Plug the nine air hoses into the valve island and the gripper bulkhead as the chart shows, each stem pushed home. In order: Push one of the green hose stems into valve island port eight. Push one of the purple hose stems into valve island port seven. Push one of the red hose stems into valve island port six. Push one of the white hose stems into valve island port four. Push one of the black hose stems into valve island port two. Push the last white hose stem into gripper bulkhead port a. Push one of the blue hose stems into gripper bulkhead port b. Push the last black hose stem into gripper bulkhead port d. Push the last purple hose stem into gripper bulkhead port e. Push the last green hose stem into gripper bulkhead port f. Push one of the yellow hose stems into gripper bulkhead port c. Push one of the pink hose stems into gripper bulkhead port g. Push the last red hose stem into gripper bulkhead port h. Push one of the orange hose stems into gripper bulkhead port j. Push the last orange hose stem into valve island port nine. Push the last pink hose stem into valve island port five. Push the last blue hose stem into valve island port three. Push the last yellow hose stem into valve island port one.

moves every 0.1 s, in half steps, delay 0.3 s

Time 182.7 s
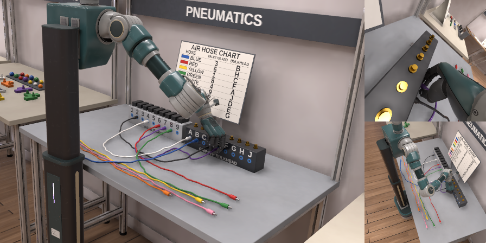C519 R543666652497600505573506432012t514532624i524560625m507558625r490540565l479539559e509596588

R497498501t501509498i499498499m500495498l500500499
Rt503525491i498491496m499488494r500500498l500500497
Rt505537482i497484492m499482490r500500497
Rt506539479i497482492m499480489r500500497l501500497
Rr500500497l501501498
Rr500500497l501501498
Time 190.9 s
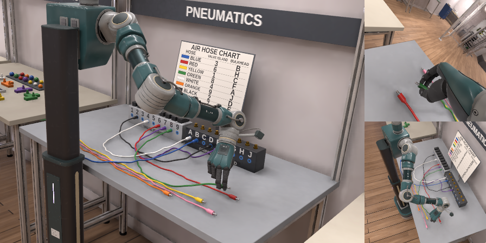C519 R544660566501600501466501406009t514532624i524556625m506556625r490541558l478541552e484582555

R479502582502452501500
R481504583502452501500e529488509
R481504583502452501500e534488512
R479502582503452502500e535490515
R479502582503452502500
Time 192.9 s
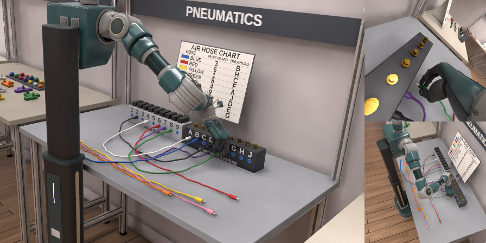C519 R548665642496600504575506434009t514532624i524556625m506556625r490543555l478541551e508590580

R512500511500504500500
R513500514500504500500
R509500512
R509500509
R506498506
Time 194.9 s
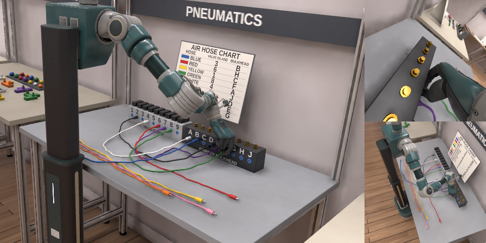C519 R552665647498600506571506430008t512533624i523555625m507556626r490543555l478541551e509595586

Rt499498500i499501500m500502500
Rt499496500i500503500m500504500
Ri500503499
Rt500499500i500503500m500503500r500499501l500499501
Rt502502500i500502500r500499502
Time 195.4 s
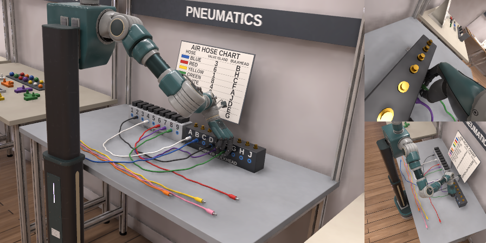C519 R551666646496600504573506432013t512531625i523559626m507559626r490543555l478541551e508594584

Rt503506500i501497500m500496500r500497510l501498509
Rt503508500i501494500m500494500
Rt502507500m500493500
Rt501501499i500494499m500493499
Rt501500499i500499499m500496499
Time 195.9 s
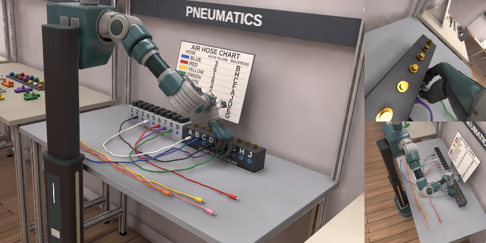C519 R551666645496600504573506432017t513530625i523561626m507562626r490541559l478540553e508594584

Rt502519494i498491497m499493496r500500499l500500499
Rt504534486i497486494m498488493r500500497l500500497
Rt506543478i495479490m498482488l501500497
Rm499481489r500500497
R497498501i494480491r500500497l501501498
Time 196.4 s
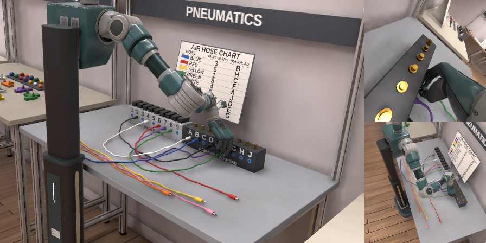C519 R551666645496600504573506432009t514532625i524557625m507555626r490540565l479539559e508594584

R499496506l500500498
R503496515500504500500r500500497l500500498
R507494524501506498500t506541478m499481489r500500497l500500498
R512492532503508499500e509510525
R517490539504508497500r500501498l500501498
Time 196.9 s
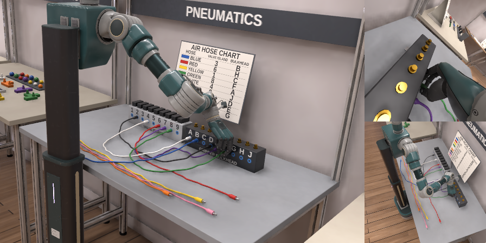C519 R551666645496600504572505431005t514535624i530555625m506555625r490540561l479540555e508594584

R516490537
hold
Rt510539479m500478488r499501499l500501499
hold
hold
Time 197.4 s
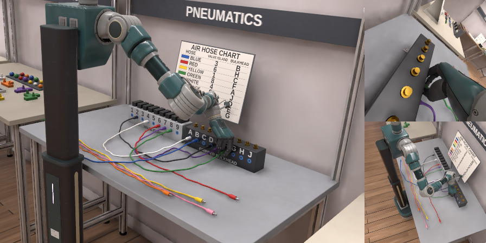C519 R552666646496600502567505425005t510537624i529555625m505557626r491541557l479540552e509598589

R513488535r500502499
R511486538505498498500
hold
hold
hold
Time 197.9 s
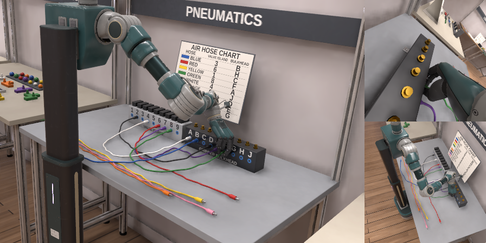C519 R551666646496600502566504425005t510537623i529556626m505558626r490542556l478541551e509598590

hold
R505492512504484497500
R499494493504476497500
R494496490501480498500
R490496492500488500500
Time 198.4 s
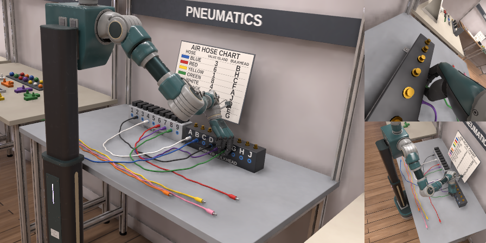C519 R552666647496600503565505424005t511537624i529557626m506558626r490543556l478541551e509598590

hold
R492496498
hold
hold
R496496500t506539480i489480491
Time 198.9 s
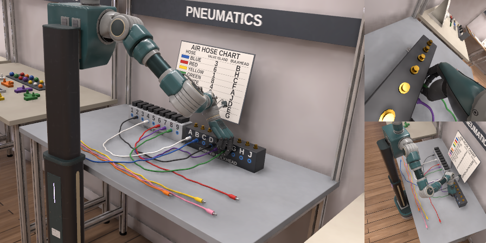C519 R551666646497600505572506431005t514537624i530557626m506556626r490543556l478541551e509594584

R496496500t504527488i491487494m499488492r500499502l500500501
Rt502502498i496502498m500504497r500499504l501498503
R495496493t501484501i502516500m501514499r500497507l501498507
R491484488t500481500i501514499m501517500r500498507
R485468485t499482500i500512500m501514501r500499505
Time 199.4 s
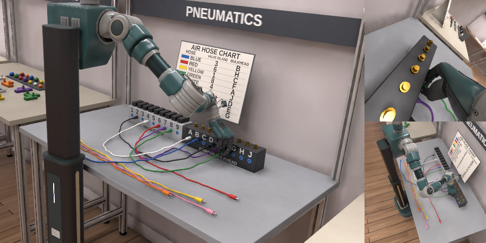C519 R551665646496600505573506432006t514537624i523559626m505557625r490542557l478541552e509594584

R478456478500504500500t500493500i500504500m500506501l500500502
R466450467500508500500t500499500i500501500r500500502
R454450451498516499500t500502500e498452455
R446456436498522499500e487454449
R452470423498532499500t500501500
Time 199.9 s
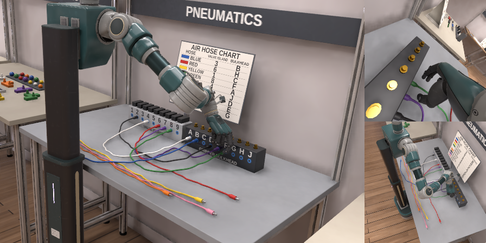C519 R548660642496600505572506431042t515517624i524574625m506574625r490540565l479539559e509589580

R461486410498542499500
R470500401497548501500
R475508397497548501500e432502449
R478510396496548500500e431502455
R478510396497548498500e428504460
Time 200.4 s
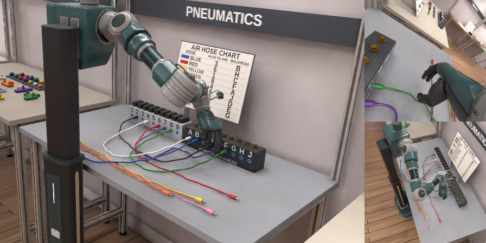C519 R536650621499600505549505413040t515519624i524574625m506574626r490540566l479539559e503581566

R478512396497548498500e430504466
R478512396496548500500e433504472
R480510397497548501500e437504478
R479512399497550501500e443504482
R479514406496550500500e455508491
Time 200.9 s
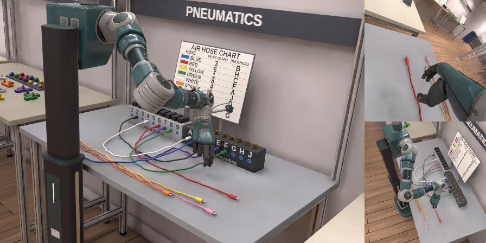C519 R531653595500600503510503401040t515519624i524574625m506575626r490540566l479539559e483582554

R483520415496548500500e466514499
R487532440498536499500e481518505
R493544467498520499500e495520509
R496546486497510501500e505522512
R498540499498508499500e508522514
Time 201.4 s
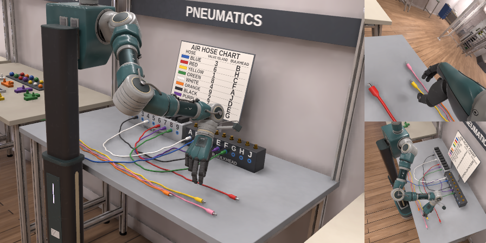C519 R526658566500600501461501408040t515519624i524574625m506575626r490540566l479539559e468584550

R498522503
R500506504
hold
hold
hold
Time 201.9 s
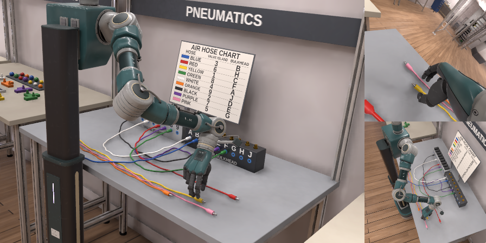C519 R525668563501600500453501412040t515519624i524574625m506575626r490540566l479539559e468589552

hold
hold
R500498504
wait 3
R499500502500502500500t500497500i500503500m500502500
hold
R498500503500502500500t500498500
R500500504
hold
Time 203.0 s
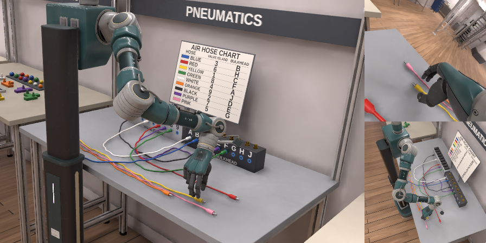C519 R525668563501600500453501412040t515519624i524574625m506575626r490540566l479539559e468589553

R499500502
hold
hold
R500510504t500503500i500497500m500497500
R500520504t500505500i500495500m500494500
R500520504t500505500
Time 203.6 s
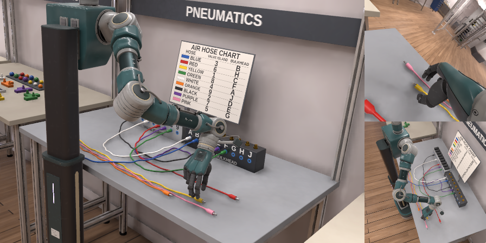C519 R525668563501600500452501412045t515517624i524577625m506576626r490540566l479539559e468589553

R498514503t500504500i500495500m500494500
R503506506t500504500i500495500m500494500
R506502510i500495500m500494499
R503502506t500504500i500495500m500494499
R497506501t500504500i500495500m500495500
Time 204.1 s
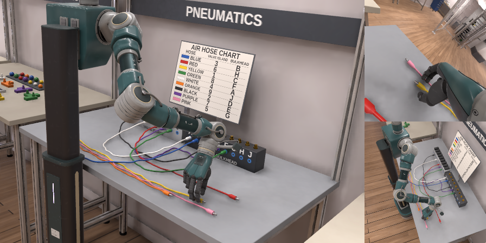C519 R525672564501600500452501412032t515523624i524571625m506569626r490540566l479539559e468591554

R497510498t500504500i500495500m500496500
R497514501t500504500i500495500m500496500
Rt500504500i500495500m500501500
R498502503t500504500i500495500
Rt500504500i500495500
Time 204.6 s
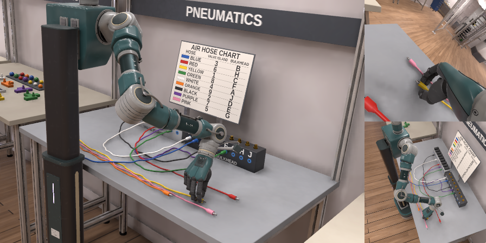C519 R526674564501600500452501412019t515528624i524563625m506561625r490540566l479539559e469592555

R497502501t500505500i500495500
Rt500502500i499499500m500499500
Rt501508498i499497499m500496499r500500499l500500499
Rt501514495i498494497m500494497r500500497l500500497
Rt502517494i498492497m500493497
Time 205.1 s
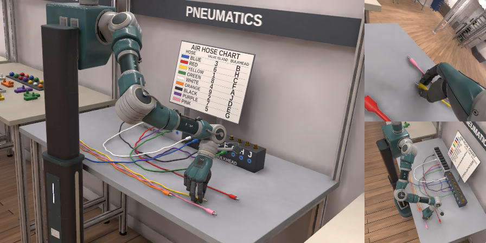C519 R526675565501600500452501412014t515531625i525557626m506562625r490540566l479539559e469593556

Ri498492497r500500497l501501497
Rt502515495i498491497m499494498r500500497l501501498
Rr500500497l501501498
R498492503t503515495r500500497l500500498
R498480503
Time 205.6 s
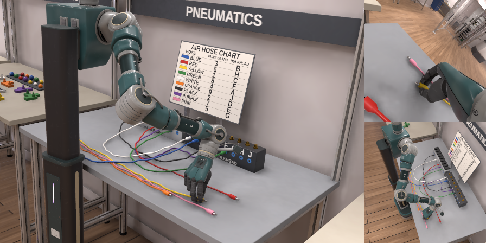C519 R526675564501600500452501412009t514534624i523557625m507559624r490540563l479540556e469593556

R500464509500498500500r500501497l500500498
R502452517499494502500e509478489
R505442532499486502500e516474488
R508442548499478502500i499490496r499501499l500501499e521476491
R511456570499468502500e534484501
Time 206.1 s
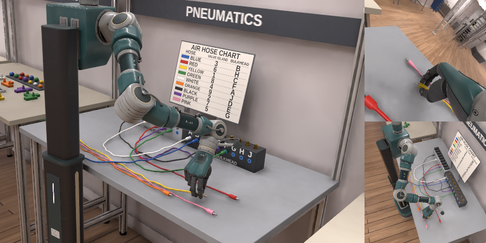C519 R526669565501600500453501412009t515534624i523557626m506558624r490540558l479540553e469591554

R515474588497460501500e549492511
R518490604497456501500r500501499l500501499e563502523
R520500612497454501500e572508535
R518504615497452501500e574510544
R512502614497452501500e571512549
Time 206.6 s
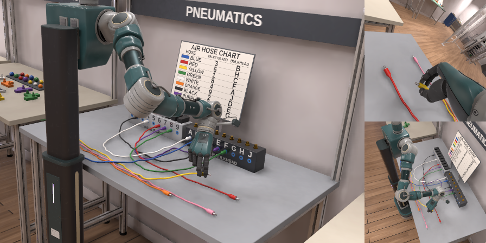C519 R529658582500600499480499402009t515534624i525556625m506558624r490541557l478541552e476586553

R496502610497454501500e561514550
R479502607498454499500e550518551
R464502606498454499500e538524551
R451504603498454499500e528530552
R450504598498456499500e540518556
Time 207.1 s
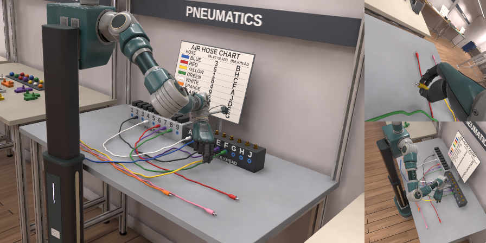C519 R531659613501600495524495403008t515534624i525556625m506558624r490542556l478542551e495589565

R452504590500460500500e561496566
R462504584497462501500e567486572
R473506586497462501500e555494579
R494512581500470500500e533506569
R519518572502484501500
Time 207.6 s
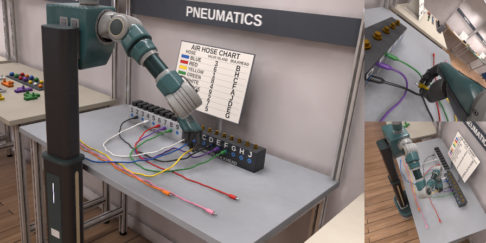C519 R520660640505600494561492421008t514534624i525556625m506558624r490542556l478542551e506595582

R533518560502494501500
R535514547
R525508530502498501500
R509504512
hold
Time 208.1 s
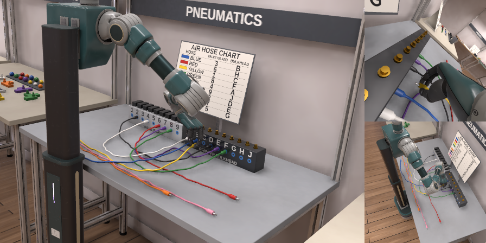C519 R523663660506600494574491434008t514534624i525556625m506558624r490542556l478542551e514598600

R497498498501500498500
hold
hold
hold
R497500498
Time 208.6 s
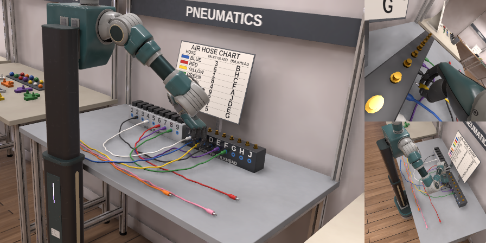C519 R526664662506600495575492434008t514534624i525556625m506558624r490542556l478542551e514599602

R496500495t504515495i497490496r500501499
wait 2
R496498500500502500500
R496498500500508500500
R497500501500514500500
R497500501500518500500e502502513
